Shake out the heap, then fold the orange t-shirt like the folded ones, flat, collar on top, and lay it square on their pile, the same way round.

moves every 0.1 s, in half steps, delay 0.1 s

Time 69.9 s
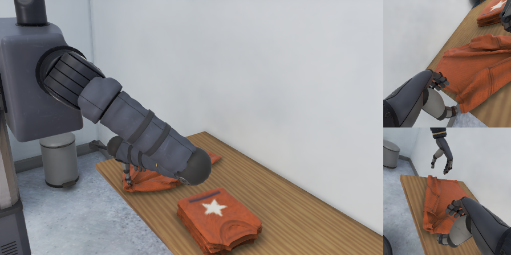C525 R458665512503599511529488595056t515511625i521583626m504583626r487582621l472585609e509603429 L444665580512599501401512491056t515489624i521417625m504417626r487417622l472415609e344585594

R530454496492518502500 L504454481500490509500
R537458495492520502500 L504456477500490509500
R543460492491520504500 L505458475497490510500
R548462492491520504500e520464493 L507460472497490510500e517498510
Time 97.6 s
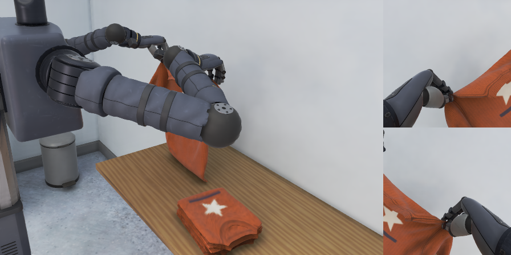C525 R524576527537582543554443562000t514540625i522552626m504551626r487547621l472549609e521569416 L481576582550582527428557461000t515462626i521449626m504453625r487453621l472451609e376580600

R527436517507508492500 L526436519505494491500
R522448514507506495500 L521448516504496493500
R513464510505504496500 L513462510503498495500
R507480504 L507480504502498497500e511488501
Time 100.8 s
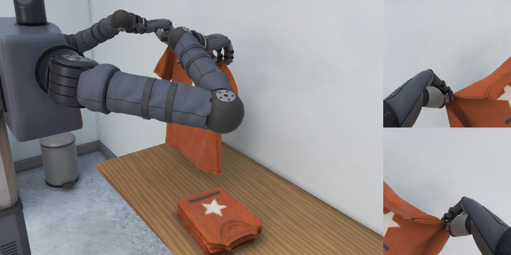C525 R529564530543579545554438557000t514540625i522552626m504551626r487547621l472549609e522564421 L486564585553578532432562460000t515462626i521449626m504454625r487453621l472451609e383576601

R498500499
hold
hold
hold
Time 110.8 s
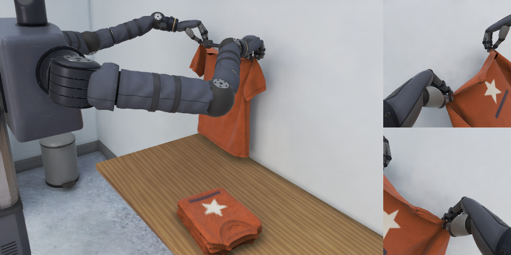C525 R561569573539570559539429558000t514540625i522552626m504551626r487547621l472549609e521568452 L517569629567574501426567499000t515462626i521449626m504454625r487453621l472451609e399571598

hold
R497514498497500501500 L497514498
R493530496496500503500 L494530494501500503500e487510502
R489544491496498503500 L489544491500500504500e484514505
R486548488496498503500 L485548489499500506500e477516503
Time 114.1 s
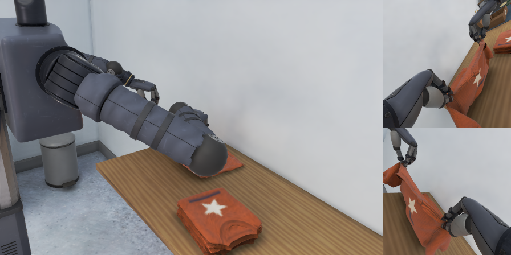C525 R508635531512594533531465588000t514540625i522552626m504551626r487547621l472549609e515589416 L464635587534594498406534505000t515462626i521449626m504454625r487453621l472451609e347581596

R467538473491496504500 L468538471500502509500
R467536473492496502500 L467538473501500507500
R473532478492496502500 L473530478501500507500
R481522485 L481520485
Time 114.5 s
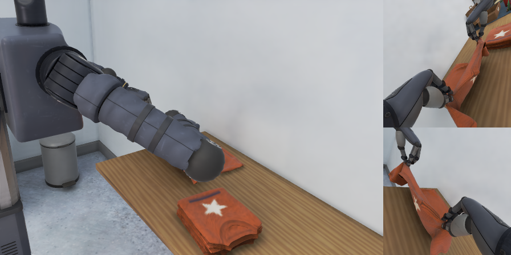C525 R501643525509596528529471591000t514540625i522552626m504551626r487547621l472549609e514591413 L457642582529596498404529506000t515462626i521449626m504454625r487453621l472451609e344582595

R489512491496498503500 L490510492501502503500
hold
R500498500500500500500 L500500500
hold
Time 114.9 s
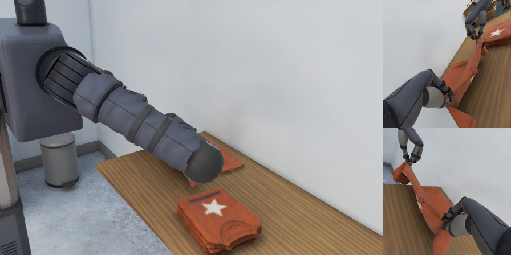C525 R499644524508596526529472592000t514540625i522552626m504551626r487547621l472549609e513592413 L456644581528596498404528507000t515462626i521449626m504454625r487453621l472451609e343582595

hold
R500500500
hold
hold
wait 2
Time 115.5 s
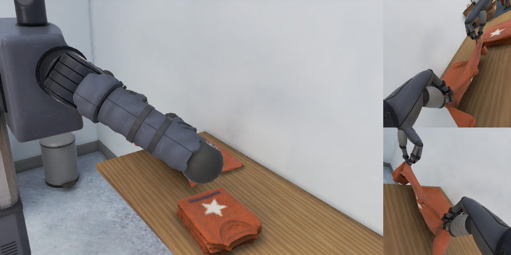C525 R499644524508596526529472592000t514540625i522552626m504551626r487547621l472549609e513592413 L456644581528596498404528507000t515462626i521449626m504454625r487453621l472451609e343582595

R494506494 L494506494
R488514489497500501500 L488516489501498503500
R482524483 L482524483500498504500
R479528479497500501500 L480526478500500504500
R478528478495500502500 L479528477
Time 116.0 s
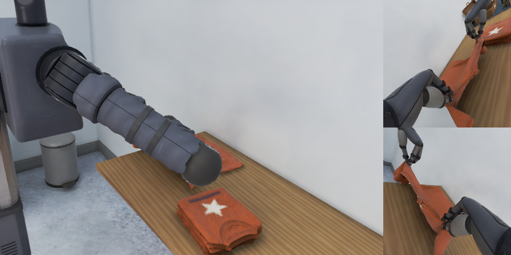C525 R496648522508596525529474592000t514540625i522552626m504551626r487547621l472549609e511594411 L453648578526597498404526506000t515462626i521449626m504454625r487453621l472451609e342584593

R479528479 L479528477501500503500
R478530478496500500500e493508492 L480528478500500504500
R479530477495500502500 L480528478500500504500
R479528477 L479530477502500505500
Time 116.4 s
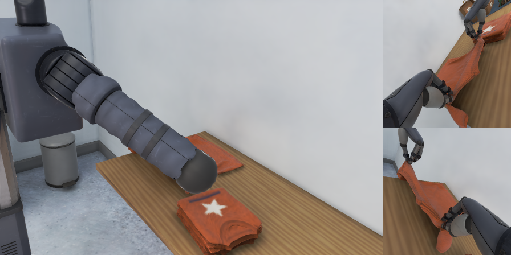C525 R492654517507597522529477593000t514540625i522552626m504551626r487547621l472549609e510596410 L449654573523597499403523506000t515462626i521449626m504454625r487453621l472451609e340587591

R480528475496500503500 L479530477502500505500
R480528475 L480528475500500504500
R481528476496500500500 L481528473500498504500
R480530475495500502500 L482528474
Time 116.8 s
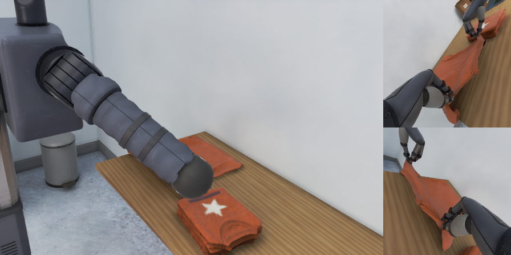C525 R487661512506598520530480593000t514540625i522552626m504551626r487547621l472549609e507599407 L444660568520598499402520506000t515462626i521449626m504453625r487453621l472451609e338591589

R482528474 L482528474500498504500
R482528474497500501500 L480528475
R481528473496500500500 L481528473500498504500
R480528475495500502500 L481526473500498504500
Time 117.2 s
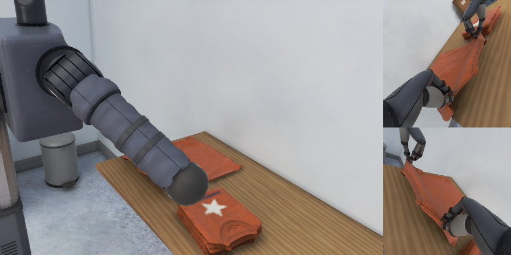C525 R483667506505598517530482594000t514540625i522552626m504551626r487547621l472549609e504601403 L440667562517599499402517504000t515462626i521449626m504453625r487453621l472451609e336595585

R480526475 L481526473501498503500
R480526475496500503500 L480528475501498503500
R480528475495500502500e492506493 L480528475500498504500
R479528477e493506496 L479528477502498505500
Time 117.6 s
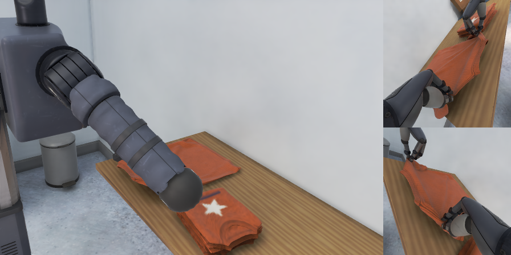C525 R479673501504599513530486594000t514540625i522552626m504551626r487547621l472549609e502603401 L435673557515599500401515503000t515462626i521449626m504453625r487453621l472451609e334599581

R478528478496500500500 L479528477502496505500
R476526477495500502500 L479526477500496504500
R476526477495500502500 L478526478500498504500
R480522482 L480522482500498504500
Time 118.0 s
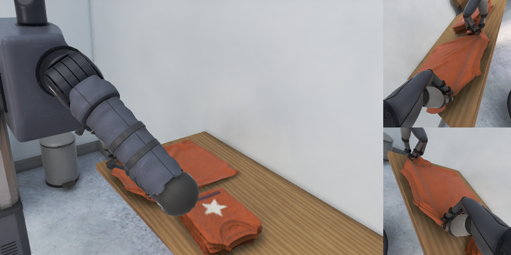C525 R474679496503599510530489595000t514540625i522552626m504551626r487547621l472549609e499605400 L431678552511599500401511500000t515462626i521449626m504453625r487453621l472451609e331602577

R486516488497498501500 L485516485e498504495
hold
R499502497499500502500
L499500502
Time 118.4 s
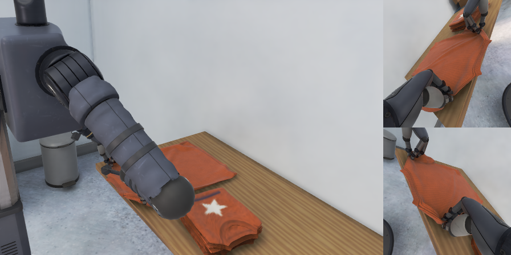C525 R471681493503600508530491595000t514540625i522552626m504551626r487547621l472549609e499606399 L428681549510600500400510500000t515462626i521449626m504453625r487453621l472451609e331603576

hold
hold
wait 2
R500498500
hold
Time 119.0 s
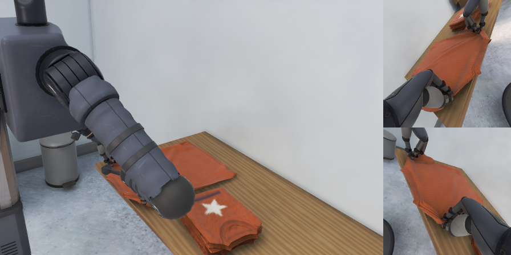C525 R471681493502600508530491595000t514540625i522552626m504551626r487547621l472549609e499606399 L428681549509600500400509500000t515462626i521449626m504453625r487453621l472451609e331602577

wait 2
Rt504529486i497482492m501493496r500502501l499503500 Lt504468484i498517492m501505496r500497501l500498500
Rt502509495i499500499m500506499r500508501l498510501 Lt502488494i499501499m500491500r500492501l498490501
Rt501486499i499518500m500516500r499524501l498522501 Lt500512499i500484501m500474503r499477501l499478501
Rt500477500i498523500m500520500r500524500l500523500 Lt500523500i500477500m500470503r500476501l500477500
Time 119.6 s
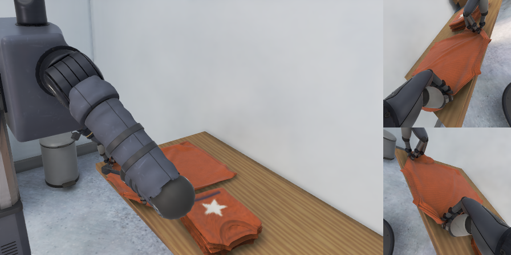C525 R471681493502600508530491595000t514541624i523554626m504555625r487552622l471555610e499605399 L428681549509600500400509500000t515460624i521446626m504449625r487448622l471445610e331602577

Rt501472501i498520499m500516500r501517500 Lt500527500i500477498m500478499r501483500
Rt500485501i499512499m500512500r501509499l501509499 Lt500515500i500486498m500492498r501491499l501491499
Rt500495500r501505499l501506499 Lt500504499i500495499r500495499l501494499
Rt500501500i500501500m500503500 Lt500499500
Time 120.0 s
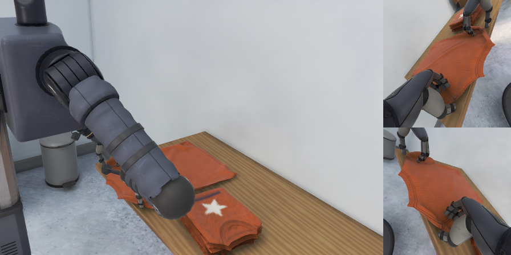C525 R471681493502600508530491595044t515516624i521576625m504575625r488574622l471575610e499605399 L428681549509600500400509500046t515484624i521423625m504423625r488426622l472424610e331602577

Rr500502500
Li500501500r500499500
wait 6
R500490500 L500490500
R500474500 L500474500501500503500
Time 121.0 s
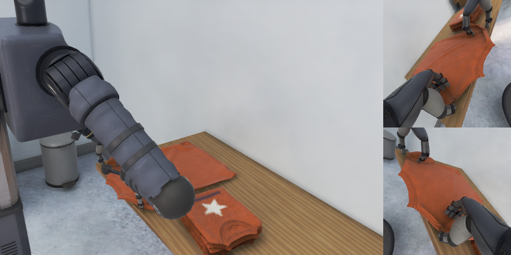C525 R471681493502600508530491595044t515517624i521576626m504576625r488577621l472579609e499605399 L428681549509600500400509500044t515483624i521424625m504424625r487423622l472421609e331602577

R500456500498500499500 L500456500
R500444500497500501500 L501444498499500502500
R503442499497498501500 L502440501498500503500
R506444497497498501500 L500444504500502504500
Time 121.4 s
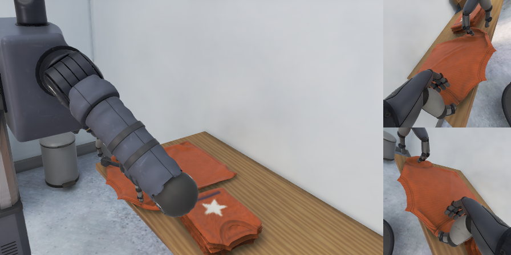C525 R471671493502600507530492595044t515517624i521576626m504576625r488577621l472579609e501601398 L428671549508600500400508500044t515483624i521424625m504424625r487423622l472421609e331597581

R514448496497496501500 L500448512501506503500
R520450493497496501500e524458493 L500450516501506503500
R528452491497496501500 L501452523501504503500
R537454486496496503500 L501454530501504503500
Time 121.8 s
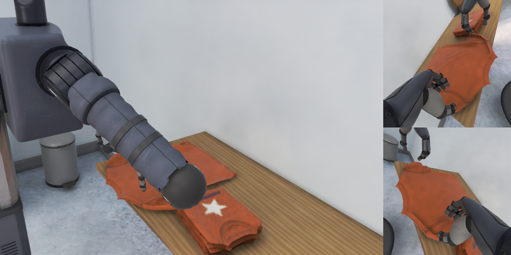C525 R475660492502600506527494596044t515517624i521576626m504576625r488577622l472579609e506593396 L428660552505600500400505503044t515483624i521424625m504424625r487423622l472421609e331589586

R545454484496496503500 L502454538498506503500
R551456483497496501500 L502456542498506503500
R557460479497496501500 L501460548501504503500
R565464477496496500500 L500464553501504503500
